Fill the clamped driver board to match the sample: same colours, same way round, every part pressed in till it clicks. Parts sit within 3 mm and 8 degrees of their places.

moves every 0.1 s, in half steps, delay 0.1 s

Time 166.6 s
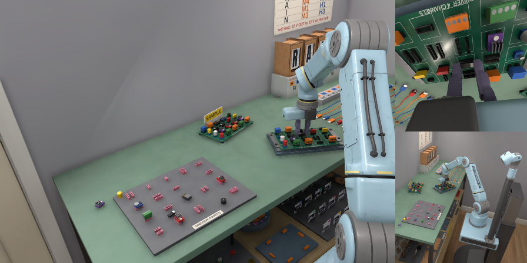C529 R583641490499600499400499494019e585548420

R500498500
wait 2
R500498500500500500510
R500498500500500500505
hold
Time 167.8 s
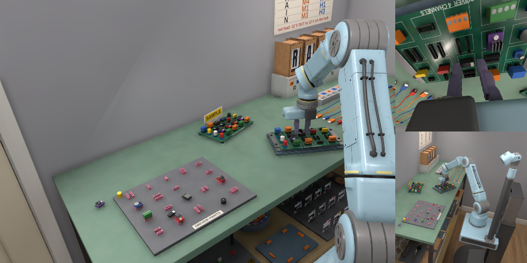C529 R583640490499600499400499494025e584547420

R467456468498490500500
R444458448496476499496
R430470433492460499500
R425486430488450498500e478472462
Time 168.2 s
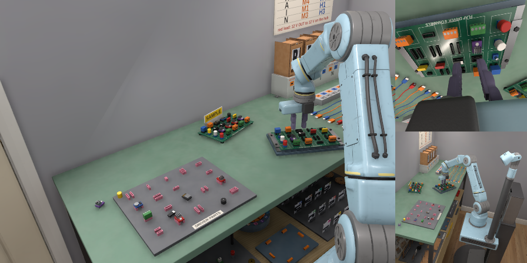C529 R577631483500600498401499484024e581541413

R425494428489448496500e479478468
R424498426489446494500e473478469
R421500427489446494500e469482470
R425500428489446494500e468484472
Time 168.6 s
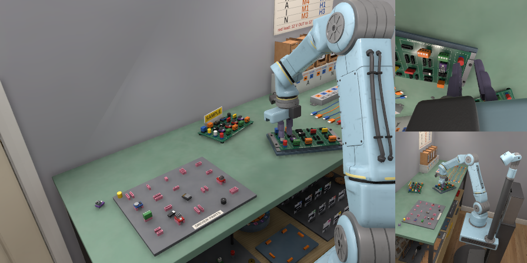C529 R561629467505599491415500448021e575535404

R425500428491446492500e468486472
R423500428493446491500e466486474
R423500430493446491500e466488476
R425500430493446491500e466492476
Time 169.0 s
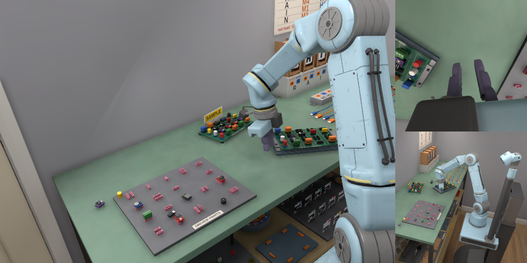C529 R544629451516598489443500418021e568532398

R425500428496446489500e466494476
R424500426496446489500
R425500430498448489500
R425502430500446490500
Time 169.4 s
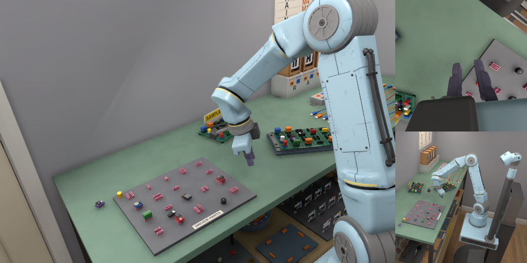C529 R528629435527596495482500402021e561530392

R423504428500446488500
R427508430500454490500
R432514435501464494500
R446518448501476496500e464512508
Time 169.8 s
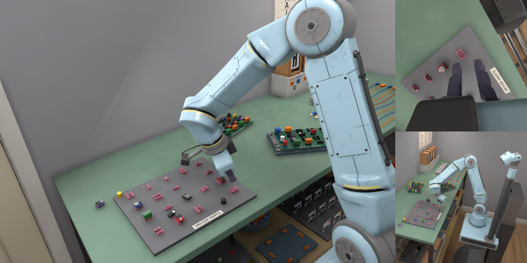C529 R511630419535594507521500402021e551530389

R467520470500490498500
R484516487
R495508495500498500500
R500502500
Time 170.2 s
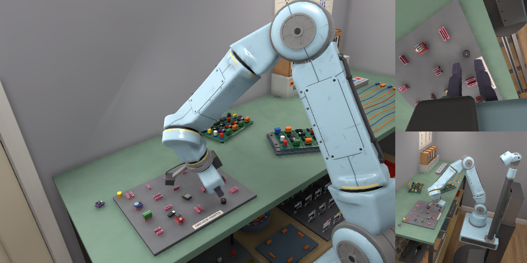C529 R503634411535593512532500405021e545533390

hold
hold
hold
R506514501
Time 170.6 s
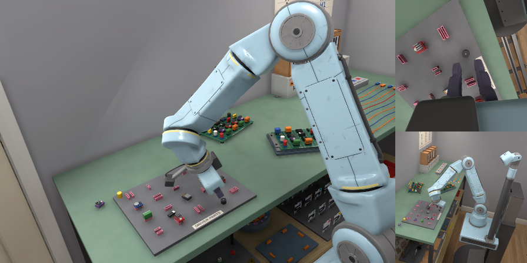C529 R503634411535593512532500405021e545533390

R510528502498502500500
R511532504
R511528504
R510522502
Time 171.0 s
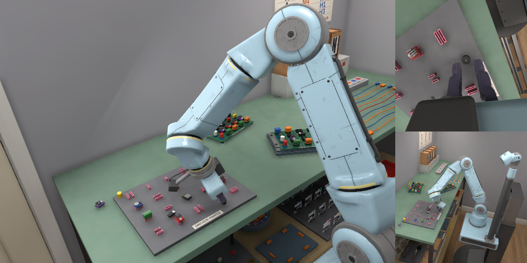C529 R505640412536593511531499405021e544534393

R506516501
R504510499
R503506496
hold
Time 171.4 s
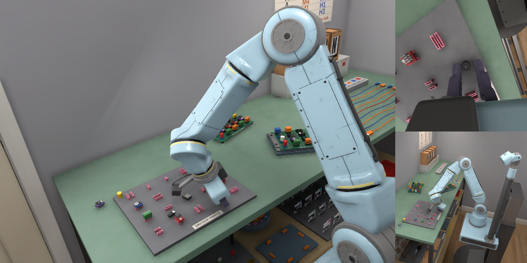C529 R507643412536593511532499405021e543535394

hold
R500500500500500500479
hold
hold
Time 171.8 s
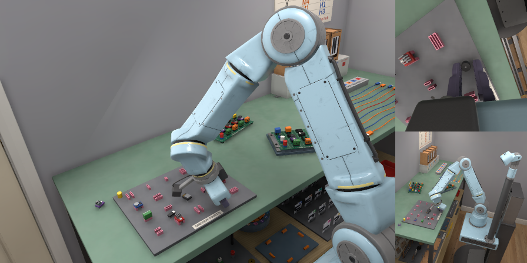C529 R507643411536593511532499405015e543535394

hold
hold
hold
hold
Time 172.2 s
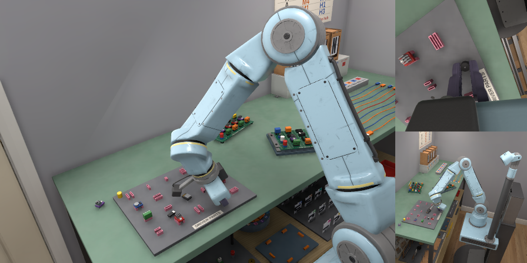C529 R507643411536593511532499405013e543535394

hold
R502486500
R506470503
R519454518500504500500
R538446537500510500500
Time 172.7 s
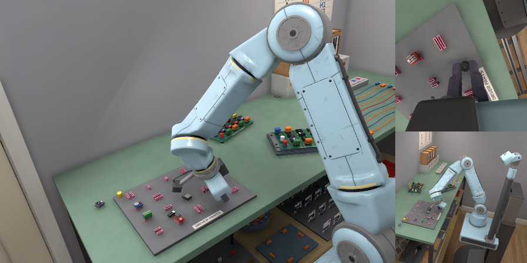C529 R507640412536593511532499405013e545534392

R561456555500522500500
R578472566500532500500e546490502
R583486573500538500500e542498515
R585494574500540500500e535504522
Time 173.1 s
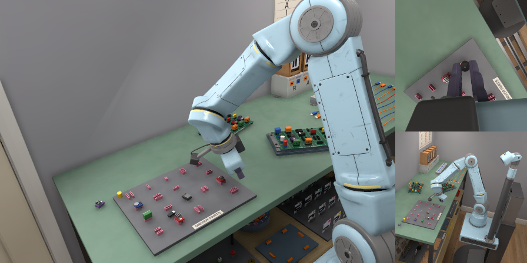C529 R522630425537593504513499401013e554530389

R583498573500540498500e530508528
R584500576500540498500e529510533
R584500576502542500500e530514538
R585500574502542500500
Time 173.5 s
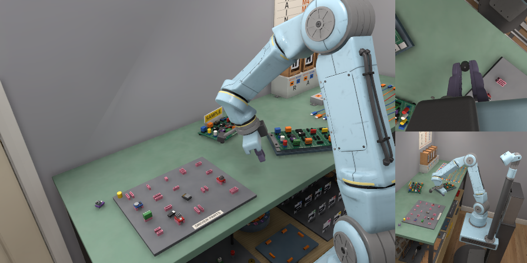C529 R540630442536593492482499402013e562531395

R583500573500540498500
R583502573500540498500
R585502574500540500500
R585500574502540500500e536532549
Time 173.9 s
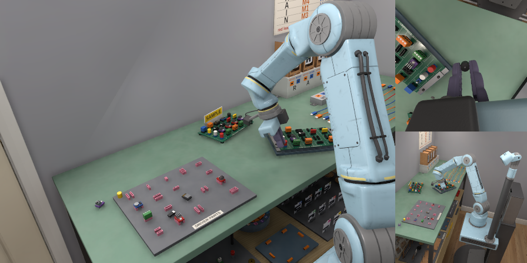C529 R558630458533593481452499412013e568535404

R581500573502540498500e536536551
R584500576500540498500e533542555
R584500576500540500500e533546556
R583502573500540500500e535552557
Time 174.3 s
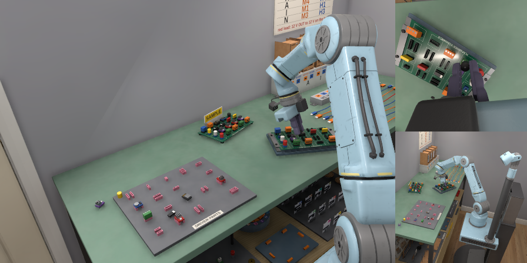C529 R574630473527593473430500429013e575544416

R583504573500540498500e536560559
R583508573500538498500
R575514568502526498500
R565520558502516498500
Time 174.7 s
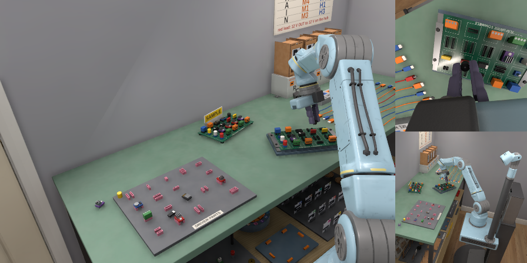C529 R592631490517592466412499453013e583557429

R540524537500508500500
R518524515500504500500
R505514505
hold
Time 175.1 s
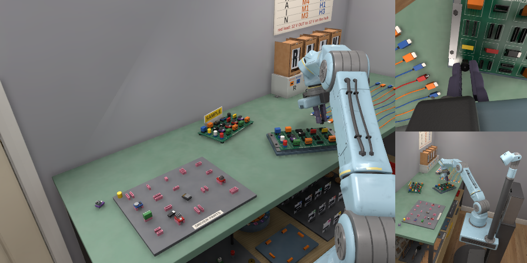C529 R602635498515593465408500461013e587568437

hold
hold
R500502500500506502500
R500506500500510502500
R500510498500508502500
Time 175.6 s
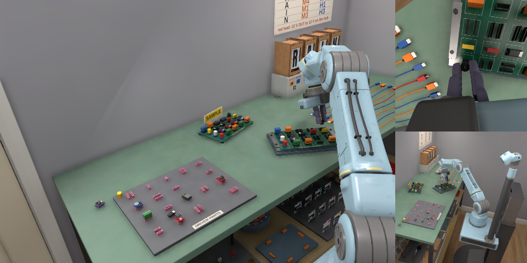C529 R602636499514593465407499463013e587569437

R500512500
R500514500
R500514500
R500512500
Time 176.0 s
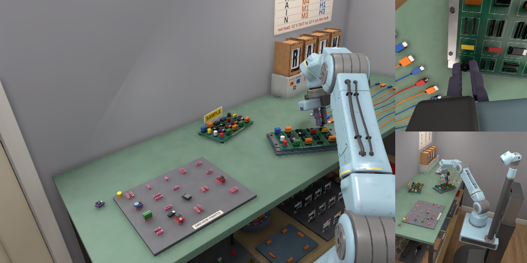C529 R602639498512593464406499466013e588570438

R500512500
R500512498
R500516498
hold
